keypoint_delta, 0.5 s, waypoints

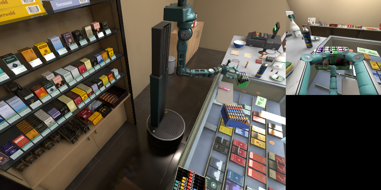R 824 728 1058, 94 18 -30, -35 47 -81, 36, tips 0 -20 152, 17 10 152, -33 19 153. Base. Camera 1826, -3 67 74, 100 5 0

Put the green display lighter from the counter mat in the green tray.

R503510499496507488506493512t500508497i490493495m500500500 B500500500
